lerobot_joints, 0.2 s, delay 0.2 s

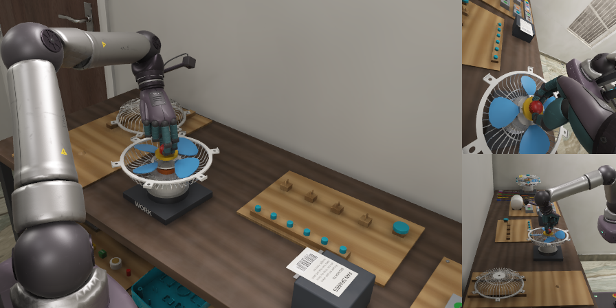R joints -57 51 -44 67 7 102 136, 492 212 153, 0 -1 -100, -49 -87 1, 21, tips 11 27 123, 24 61 125, 6 65 126, -10 43 56, -22 41 51. Torso joints 635. Base. Camera -205 -542 751, 67 53 -52, 64 -77 3
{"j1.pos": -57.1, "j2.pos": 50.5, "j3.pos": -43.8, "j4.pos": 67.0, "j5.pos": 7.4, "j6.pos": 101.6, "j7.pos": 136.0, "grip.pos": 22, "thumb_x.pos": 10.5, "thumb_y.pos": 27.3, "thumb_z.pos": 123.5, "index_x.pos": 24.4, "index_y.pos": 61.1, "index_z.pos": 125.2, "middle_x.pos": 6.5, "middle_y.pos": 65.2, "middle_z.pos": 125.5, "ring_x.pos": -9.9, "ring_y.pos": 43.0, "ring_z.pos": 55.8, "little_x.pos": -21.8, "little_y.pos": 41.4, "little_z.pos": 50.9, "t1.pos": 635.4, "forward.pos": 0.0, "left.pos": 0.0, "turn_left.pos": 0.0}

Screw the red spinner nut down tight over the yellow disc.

{"j1.pos": -57.3, "j2.pos": 50.2, "j3.pos": -43.8, "j4.pos": 67.3, "j5.pos": 7.6, "j6.pos": 101.6, "j7.pos": 136.0, "grip.pos": 26, "thumb_x.pos": 10.8, "thumb_y.pos": 24.1, "thumb_z.pos": 124.0, "index_x.pos": 24.5, "index_y.pos": 63.5, "index_z.pos": 125.5, "middle_x.pos": 6.2, "middle_y.pos": 67.5, "middle_z.pos": 125.8, "ring_x.pos": -10.0, "ring_y.pos": 43.3, "ring_z.pos": 55.6, "little_x.pos": -21.2, "little_y.pos": 40.9, "little_z.pos": 51.5, "t1.pos": 635.6, "forward.pos": 0.0, "left.pos": 0.3, "turn_left.pos": 0.0}
